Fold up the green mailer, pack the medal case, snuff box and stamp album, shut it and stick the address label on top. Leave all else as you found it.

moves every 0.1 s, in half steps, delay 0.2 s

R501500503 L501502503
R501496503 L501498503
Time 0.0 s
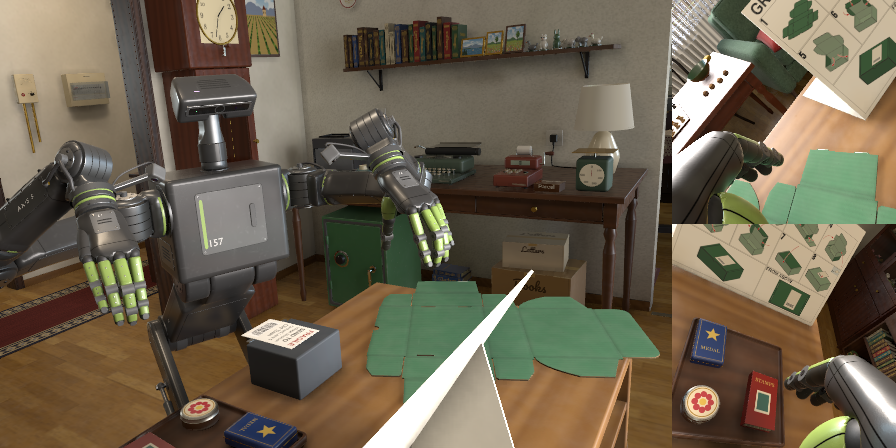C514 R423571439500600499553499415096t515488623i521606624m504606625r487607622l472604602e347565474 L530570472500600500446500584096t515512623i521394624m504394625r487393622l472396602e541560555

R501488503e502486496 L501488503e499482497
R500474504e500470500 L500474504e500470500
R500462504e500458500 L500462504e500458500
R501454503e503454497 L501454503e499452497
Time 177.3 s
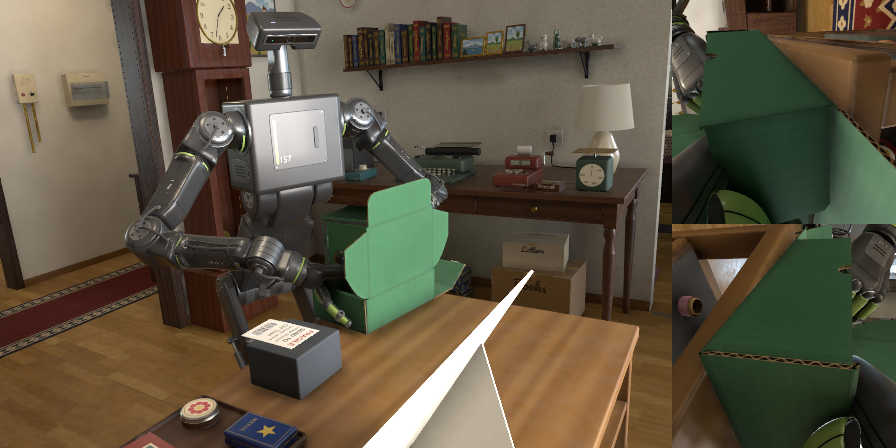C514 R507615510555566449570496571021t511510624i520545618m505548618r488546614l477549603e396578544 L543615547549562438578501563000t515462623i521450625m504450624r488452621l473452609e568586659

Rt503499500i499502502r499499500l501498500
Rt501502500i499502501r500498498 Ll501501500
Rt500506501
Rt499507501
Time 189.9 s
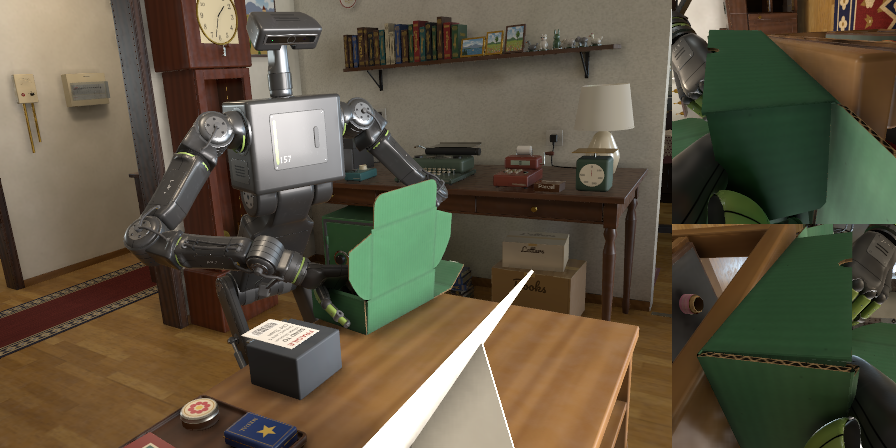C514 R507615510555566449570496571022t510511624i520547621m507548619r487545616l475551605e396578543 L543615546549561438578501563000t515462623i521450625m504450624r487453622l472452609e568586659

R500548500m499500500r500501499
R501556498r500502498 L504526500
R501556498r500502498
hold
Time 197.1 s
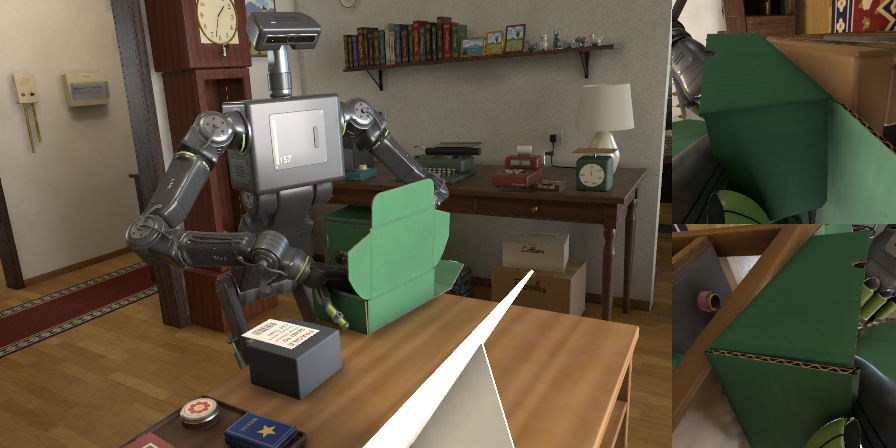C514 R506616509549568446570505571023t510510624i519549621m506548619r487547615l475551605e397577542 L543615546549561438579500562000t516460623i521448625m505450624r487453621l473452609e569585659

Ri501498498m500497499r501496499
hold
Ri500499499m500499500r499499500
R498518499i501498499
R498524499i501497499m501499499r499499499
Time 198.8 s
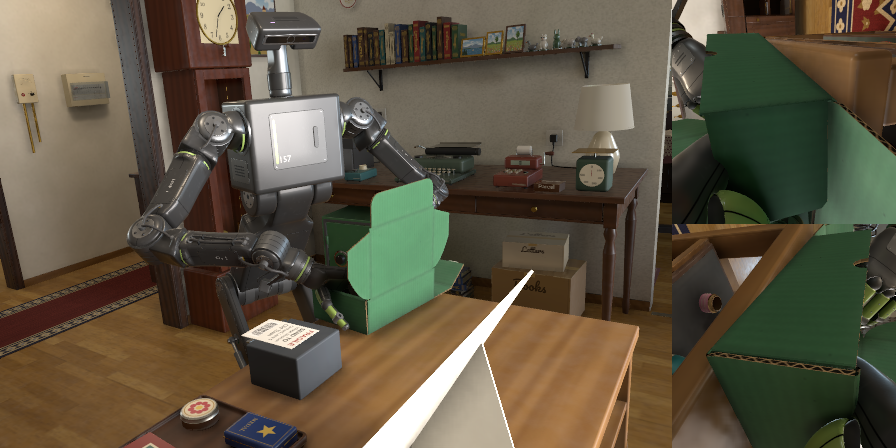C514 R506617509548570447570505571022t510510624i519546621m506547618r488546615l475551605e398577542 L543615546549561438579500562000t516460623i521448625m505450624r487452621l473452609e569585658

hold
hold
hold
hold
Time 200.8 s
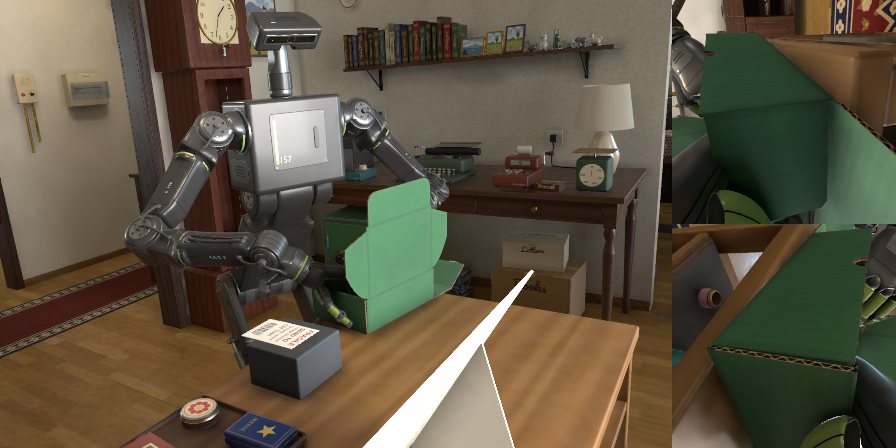C514 R505616508549568445571506570007t516530623i520551622m504554623r488554621l472555609e396577542 L543615546548562438579500562000t516460623i517448626m504449624r487452622l473451609e569585659

R503502508499504497500i499490498m500496500 L518518499497508497500t499484494i501513495l499500500
R509502515499512497500t499516495i499490496m500496499l501496500 L533518494497516497500
R513502521499518497500t499514496i499491497m500497499 L545518491497520497500
R517502522499520497500t499516495r500499500 L550518490497522497500t499484494l501501500
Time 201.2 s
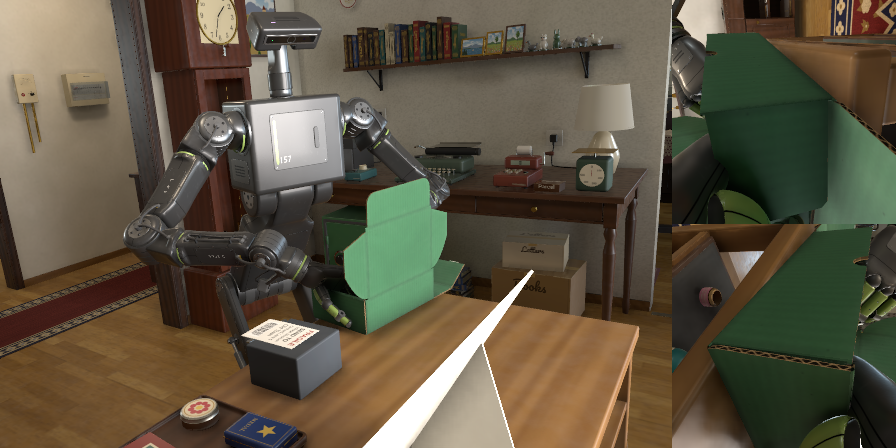C514 R505616509547567443573506568005t516531623i521551624m504552624r488553621l472552609e396577543 L543615546547562437580500560000t516461623i519448626m504449624r487452622l473451609e571584659

R518502520498520499500t499518494 L549518492496520498500
R516502520498518499500i499491496 L544518493496518498500
R510502513r500499500 L532518496
L517518501497504497500
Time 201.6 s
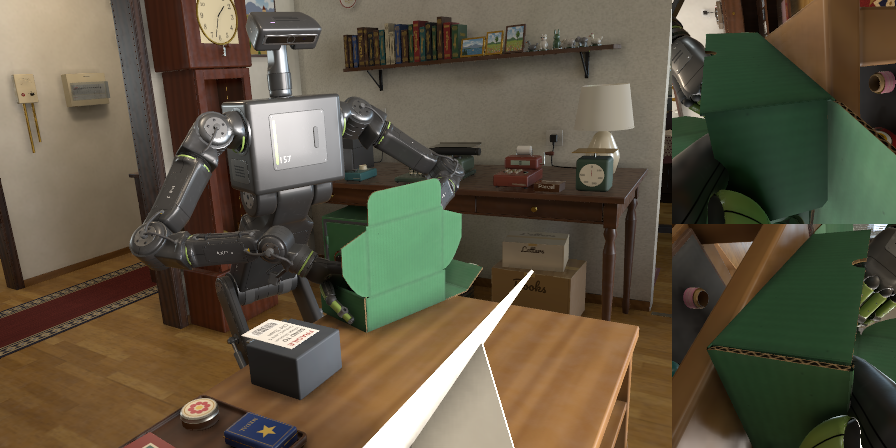C514 R507616512539568438582506557005t516530624i521550624m504551624r488552621l473550609e398582547 L551615543537562431588500548000t516461623i520448626m504449624r487452622l472451609e581571656

Rt499515496i500493497m500499500
Rt499513496 L508518501t498485494l499500500
Rt499512497i501494497 B500499501
B501494505
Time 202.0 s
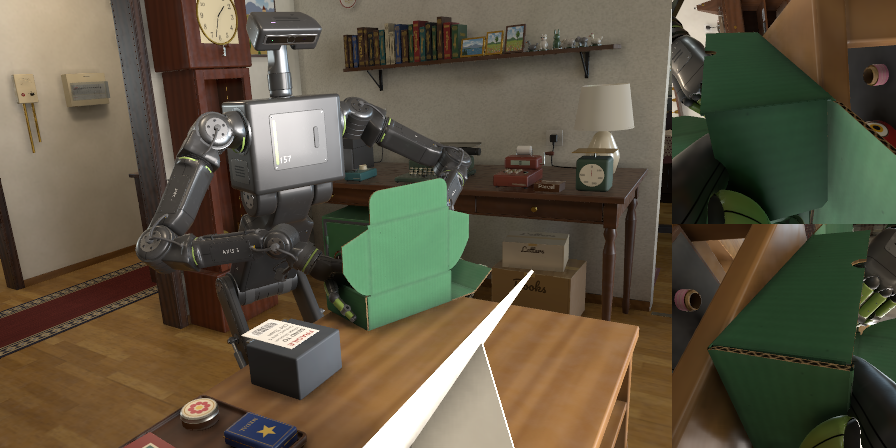C514 R508615514536568436584506554005t516530624i520550624m504551624r488551621l473550609e400585549 L553615543534562429590500543000t516461623i520448626m504449624r487452622l473451609e585565654

Rt499513496 B504483514
Rt499516495i499493497 B507470525
R494506493499500497500t499517494i498491496m500498499r500499500 B510459535
R494504489t499517495 Lt497485494l501501499 B512450541
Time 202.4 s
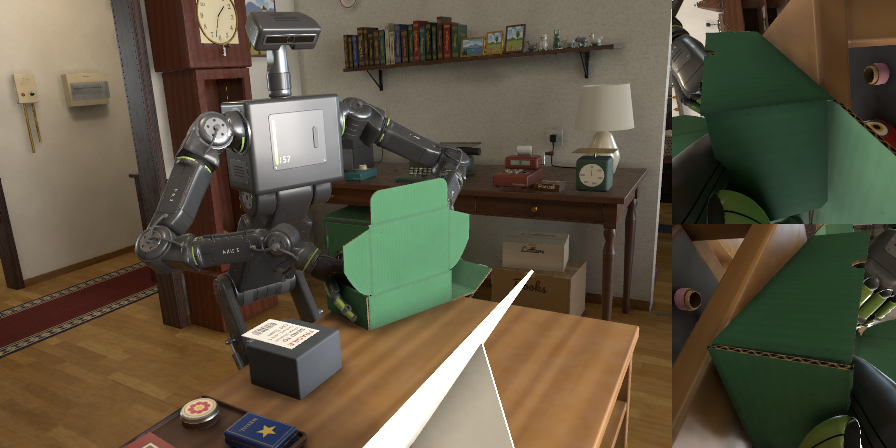C514 R509615513537567436583506555005t516530624i522550624m504551624r488551621l473549609e399585545 L554615543535562430589500545000t516461623i520448626m504449624r487452622l472451609e582565654

Rt498518494i499487495m500495498 B513445546
Rl500499499 B514442549
B515442549
Ll500500501 B514445547
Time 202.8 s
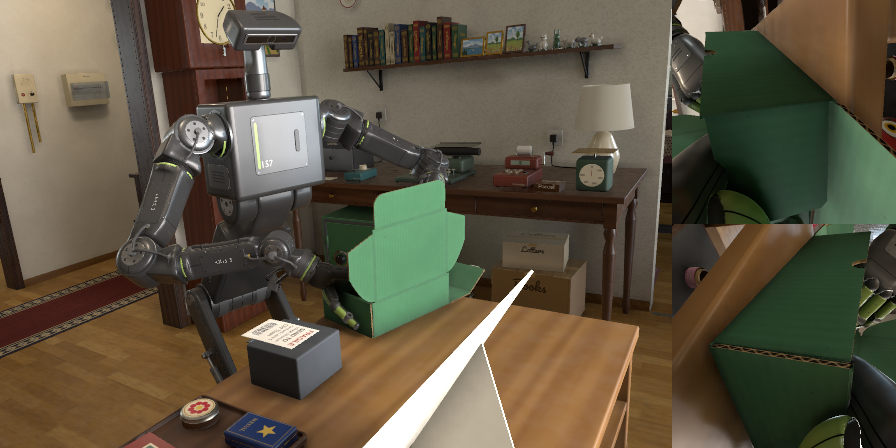C514 R509615503545568441576506564005t516531624i520550624m504551624r488551621l473550610e396585523 L550615538544562435583500555000t516461623i520448626m504449624r487452622l472452609e565565652

B512450543
B510458536
B508468527
B505480517
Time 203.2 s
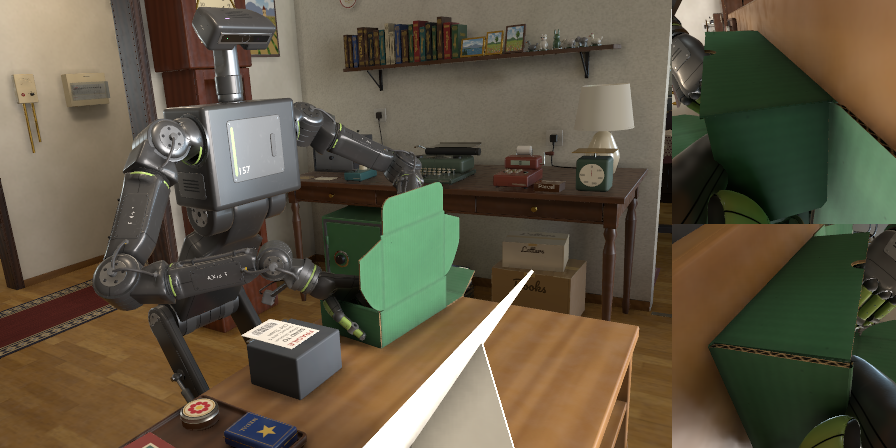C514 R511615492553568449566505575004t516531624i522550625m504550624r488551621l472549609e397585495 L547615532553562442574500567000t516461623i520448626m504449624r487452622l472451610e546564647

B502491507
hold
Rt498519494i498487494l501501500
hold
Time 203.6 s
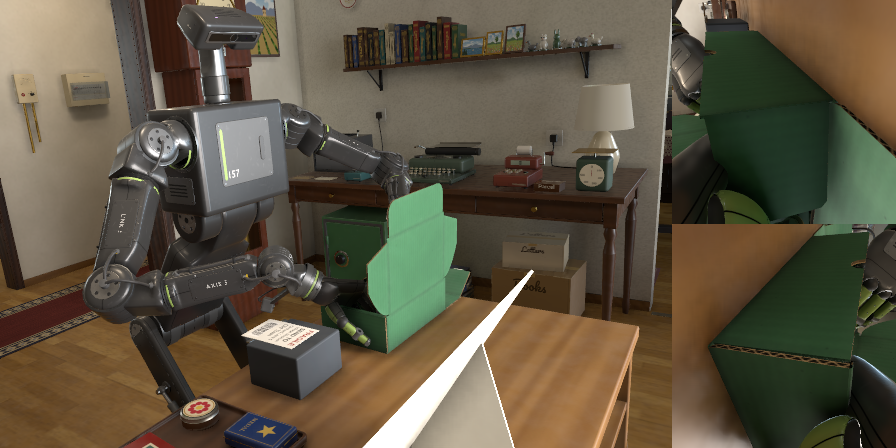C514 R513615487556568452562505579004t516531624i522550625m504550624r488551621l472549609e399585484 L546615529556562445570500571000t516461623i520448626m504449624r487452622l472451610e538564645

hold
R500502500500500500500 L500502500500500500500
R500502500
hold
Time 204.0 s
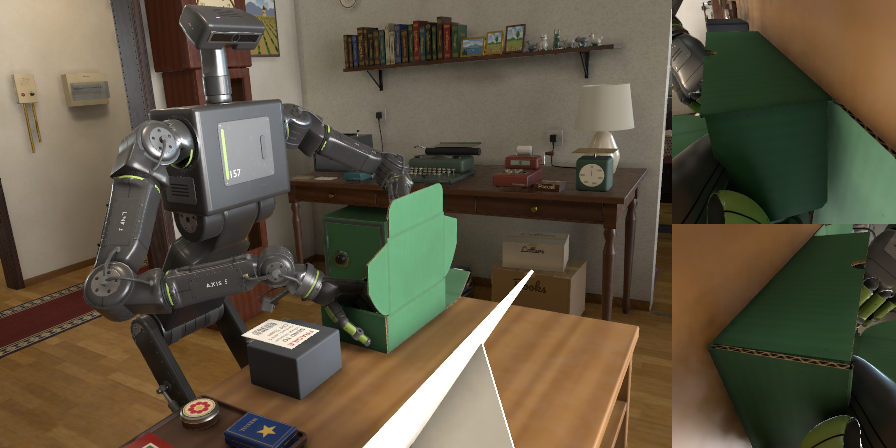C514 R513615487556567452562505579004t516530624i522549625m504550624r488551621l473550609e398585484 L546615529556562445570500571000t516461623i520448626m504449624r487452622l472451610e538565644

hold
hold
L497500501500500500500
Lt496485494l501500499
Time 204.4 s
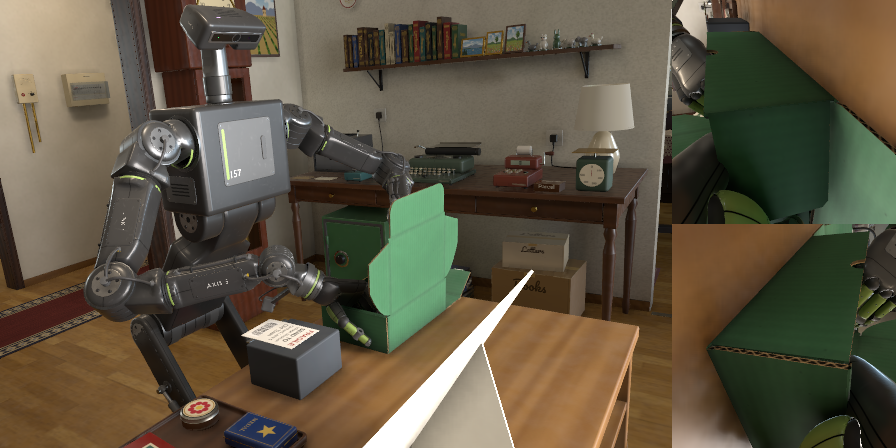C514 R513615487555568452562505578004t515530624i522549625m504550624r488551621l473550609e398585484 L546615529555563445570500571000t516461623i520448626m504449624r487452622l472451610e539564644

hold
Ri498486493l499500500
Rt498515496i498489496m501497499 Lt497488495i500509496m500502498r501502499l499500500
R497500501t500505499i500496499m500499500l500501500 L500502500t499496499i500503499m500501500r500501500
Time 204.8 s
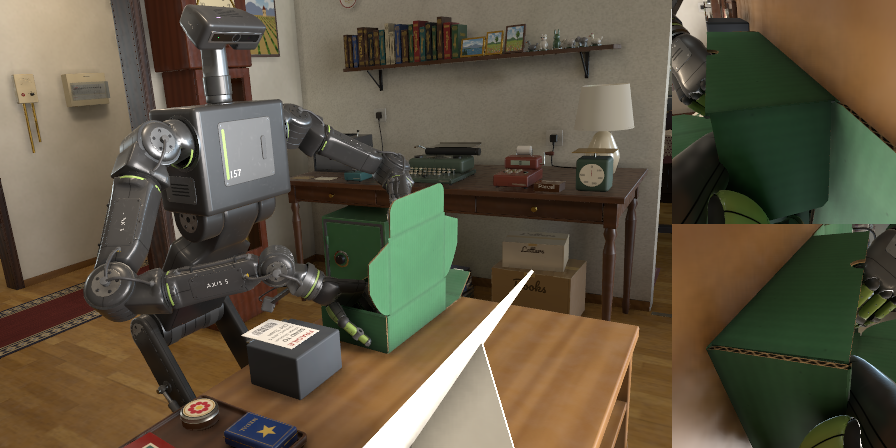C514 R513615487555568452562505579004t515530624i522549625m504550624r488551621l473550609e398585484 L546615529555563446570500571000t516461623i520448626m504449624r487452622l472451609e539564644

R498498499t501499500i502501500m500501500r500501500 L500502500498500499500t500501500i500499500m500499500r500499500l500499500
R500492500t501497500i501506501m499503500r500504500l500503500 Lt500503500i500497500m500497500r500496500l500497500
R498482499t500496499i501506500m500505499r500506500l500505500 L499496502t500505500i499493501m500495500r500497499l500495500
R495460502t500485500i501519500m500521501r500519501l499519501 L497486501t499518500i499480499m500484500r499478500l499478501
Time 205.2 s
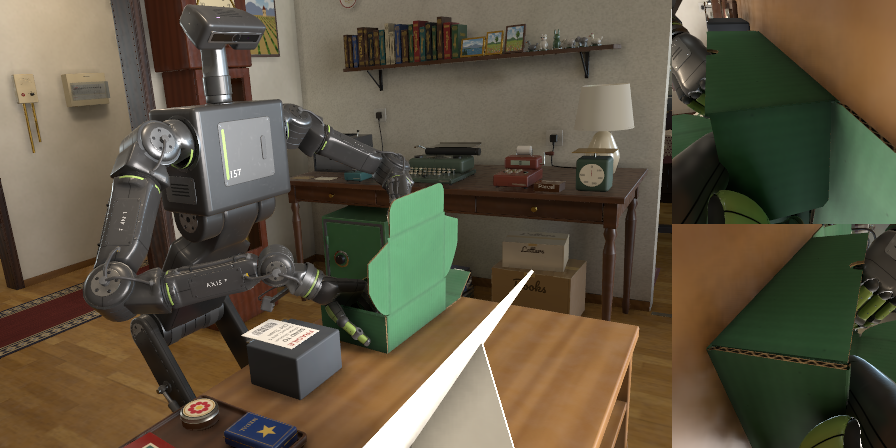C514 R513615487555568452562505579007t515529625i521550625m504551625r488551621l473551609e398584484 L546615529555563445570500571000t516462623i520447626m504448625r487451622l472451609e539564644

R489438506t499484500i500519500m500524501r500523501l499525501 L495472502t499520501i500483500m500480501r500481500l500476500
R486428514502500501500t500492500i500518500r500518500 L491452505t499513501i502487499m500486501
R484434522507500505500t500499500i499510500r500509499l501511499 L488436508t500503501m500493501r501492500l501492499
R490458535514502514500t500502500 L487432516501498503500
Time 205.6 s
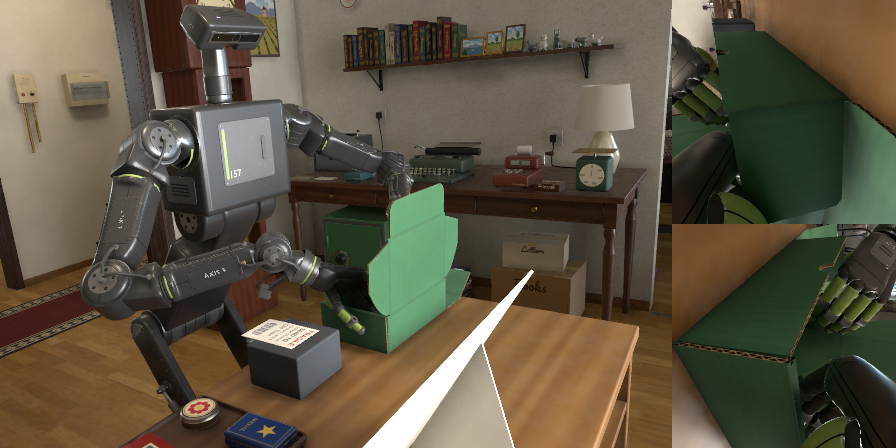C514 R512606488556568452562505579037t515516624i522567626m504569625r488569622l472569610e398582482 L546611529555562445570500571031t515478624i519431626m504433625r486433622l471431610e539563645

R497480542521502522500r500502500l500502500 L489436526502496510500
R505492541527502524500i500501500 L499452534505492519500m500499500
R507496535529502525500 L505468541506488526500
R512500529526502526500 L508478542509486530500
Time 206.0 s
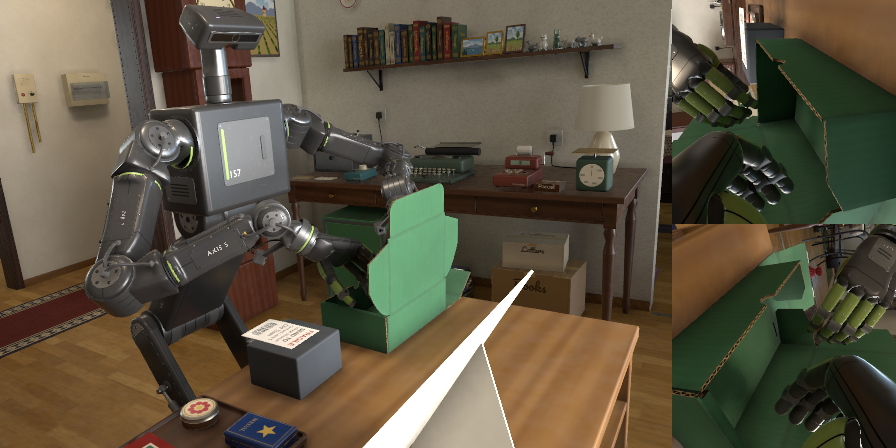C514 R510597495548577458562503578047t515515624i521577626m503577625r488578621l473580609e404580479 L543597533554565446569502572040t515481625i521426626m504427625r487426622l472424609e541557650

R517506522526502526500 L510484543510488532500
R521520517525502528500 L513488547508492532500
R522532514523502527500 L519494549508494534500
R519542512523502527500 L526504552505500535500
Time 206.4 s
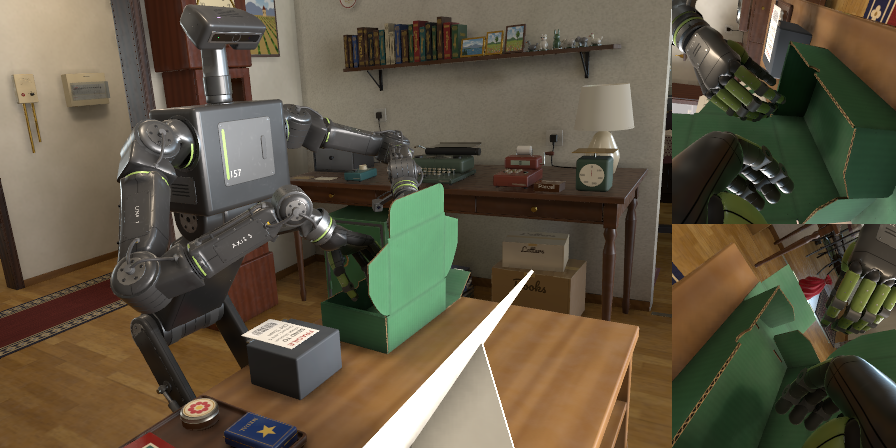C514 R512597502531592475563500577047t515516624i521578626m503577625r488578621l472580610e415579479 L545592542543578455561511579040t515481625i521426626m504426625r487426622l472423609e541549656

R514550508523502529500 L530514554501506535500
R509554504520500526500 L532524552497508533500
R504550500518500520500 L535534551494508534500
R499532497511500511500 L537544550492508534500
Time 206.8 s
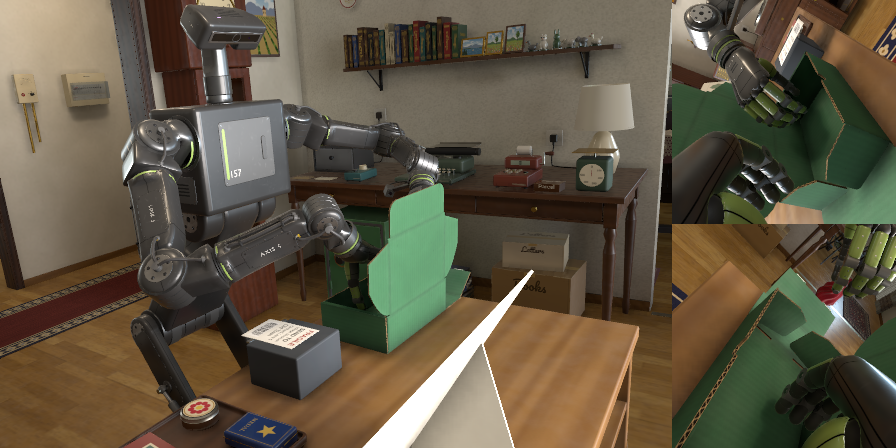C514 R515606505510599492565500576047t515516624i521578626m503577625r488578621l472580610e426579482 L550593554522588459556523579040t515481625i521425626m504426625r487426622l472423609e538545664

L539550547491508533500
L536548539490508528500
L528542531491506522500
L515526517495502511500
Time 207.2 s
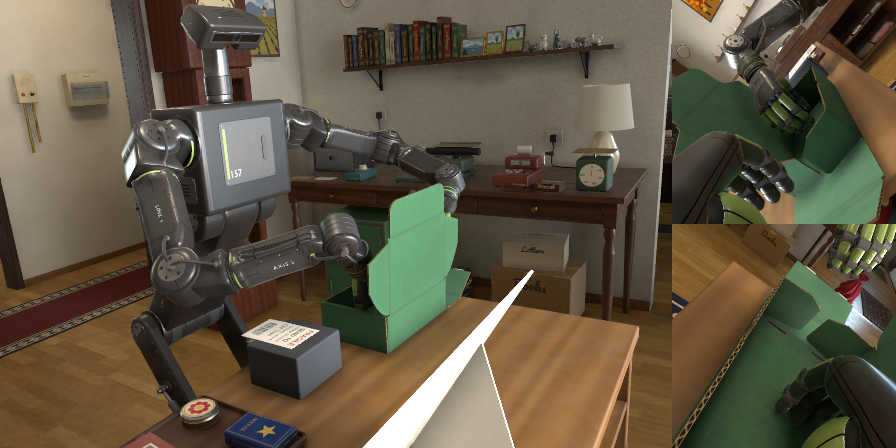C514 R516613505500600500564500577047t515516624i521578626m503577625r488578621l472580610e429580484 L558601565497588453553542574040t515481625i521425626m504426625r487426622l472423609e536551665

hold
hold
hold
L498500499500500500500
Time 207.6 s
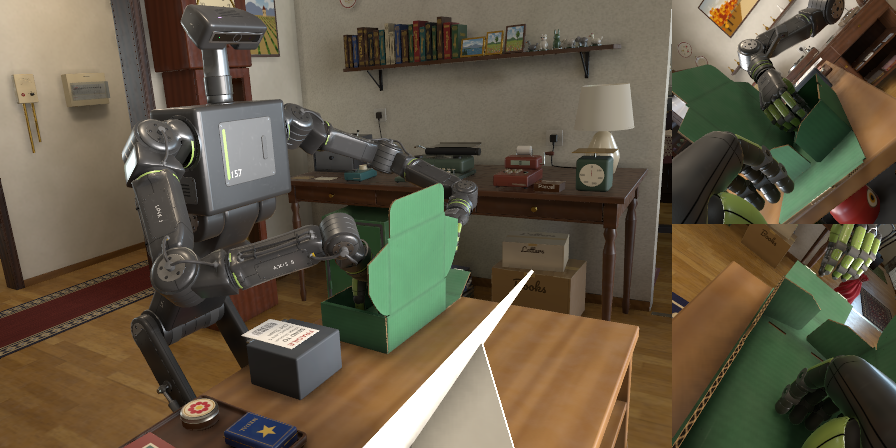C514 R516613505500600500564500577047t515516624i521578626m503577625r488578621l472580610e429580484 L562607569486585449550550571040t515481625i521425626m504426625r487426622l472423609e536556661

hold
hold
R497500497
hold
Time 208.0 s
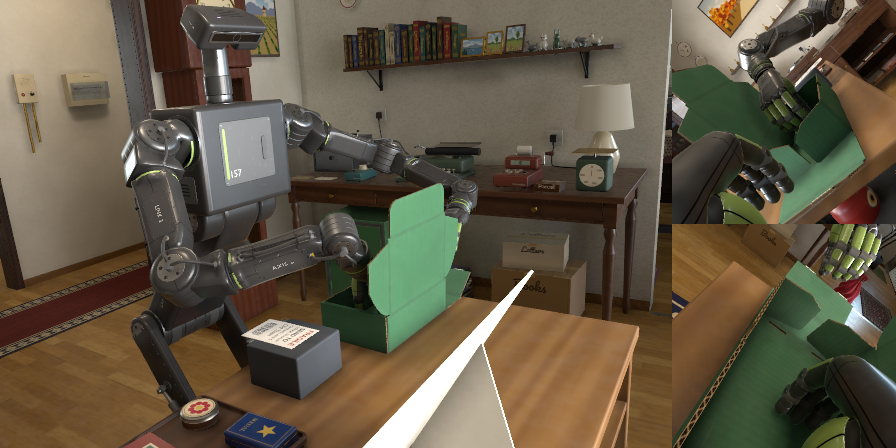C514 R516613505500600500564500576047t515516624i521578626m503577625r488578621l472580610e429580484 L562607569486585449550550571040t515481625i521425626m504426625r487426622l472423609e536556661

hold
R497502501
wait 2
Le496510498
Le488526497
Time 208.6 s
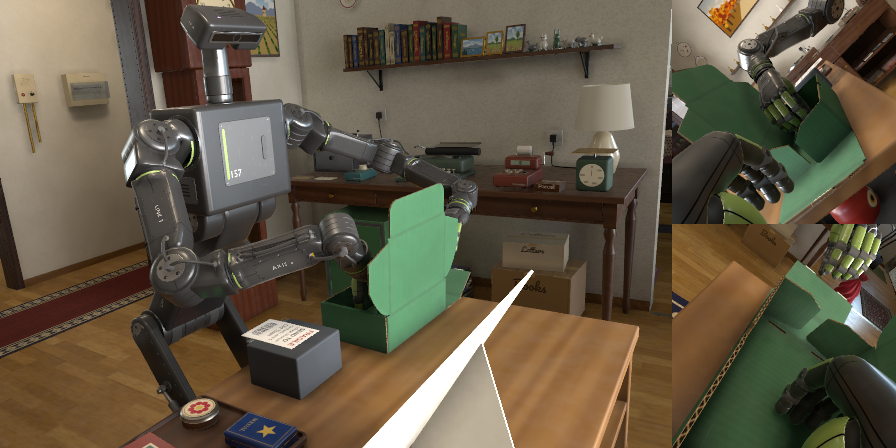C514 R516613505500600500564500576047t515516624i521578626m503577625r488578621l472580610e429580484 L562607569486585449550550571040t515481625i521425626m504426625r487426622l472423609e536556661

Le487532495
Le485534494
Le486532492
Le485534489
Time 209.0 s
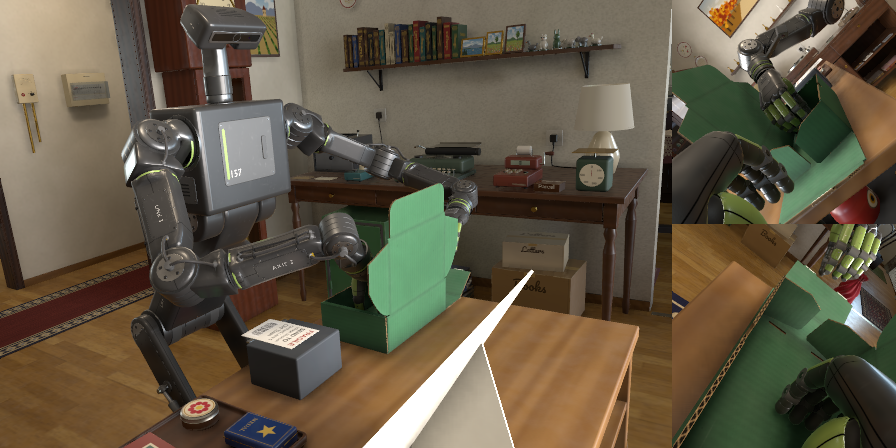C514 R516613505500600500564500576047t515516624i521578626m503577625r488578621l472580610e429580484 L562607569486585449550550571040t515481625i521425626m504426625r487426622l472423609e533561661

L500500500e486534488
Le486532486
hold
hold
